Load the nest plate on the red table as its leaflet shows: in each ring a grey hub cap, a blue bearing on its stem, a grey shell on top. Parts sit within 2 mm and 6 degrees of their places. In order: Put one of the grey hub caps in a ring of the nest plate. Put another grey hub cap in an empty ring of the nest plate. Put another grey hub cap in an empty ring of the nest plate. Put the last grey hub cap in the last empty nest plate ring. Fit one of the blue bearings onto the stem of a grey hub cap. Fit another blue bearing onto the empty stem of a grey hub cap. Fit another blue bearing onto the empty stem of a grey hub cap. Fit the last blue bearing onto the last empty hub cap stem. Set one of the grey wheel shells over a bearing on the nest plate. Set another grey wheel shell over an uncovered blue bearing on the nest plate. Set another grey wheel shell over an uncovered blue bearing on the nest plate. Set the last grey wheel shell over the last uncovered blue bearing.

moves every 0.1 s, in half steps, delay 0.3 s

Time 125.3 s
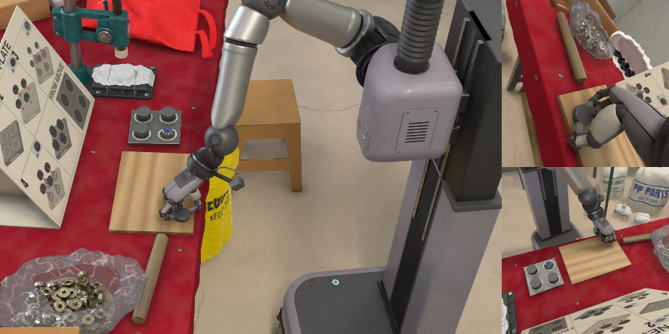C544 R475830547500600500411500455018t514517591i514559592m505537556r492534551e515726599

R500476500
R501454506
R500430514m500501498r500501498
R495426538498508499500
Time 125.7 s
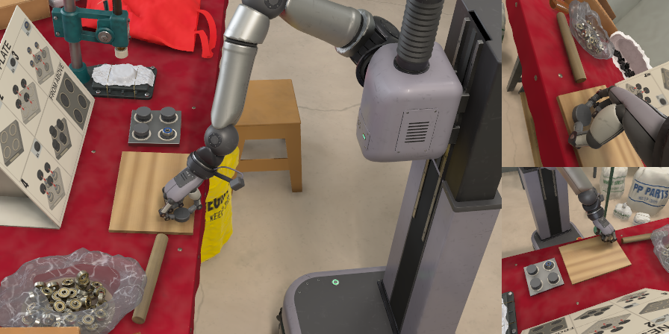C544 R475828547500600500411500455018t514517591i514560592m505537554r492535549e515725599

R490440566500522500500
R485464590500534500500e525464545
R481482602500542500500e513480551
R479494608500544500500e506488553
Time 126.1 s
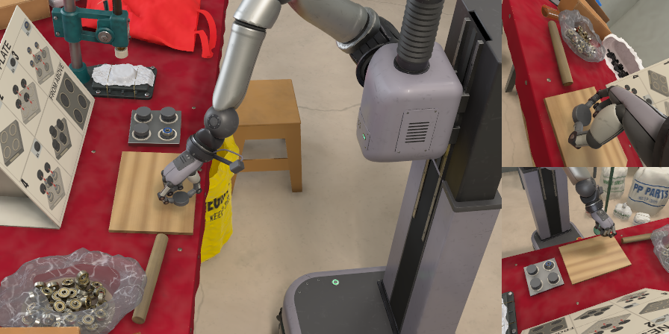C544 R474817554500600500408500462019t514517591i514560592m505538552r492536547e522715601

R481498609501544498500e505492548
R481500609501546498500
R481500609500546500500
R481500609500546500500
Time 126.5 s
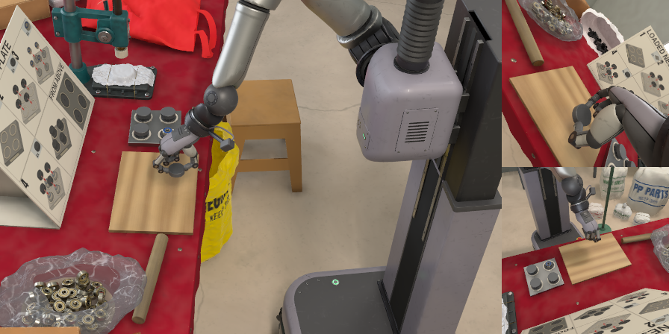C544 R471815570500600500401500483019t514517591i514560592m505538552r492536547e524712610

R481498609502546501500
R481500609503544500500
R479502608502544501500
R482506598500538500500
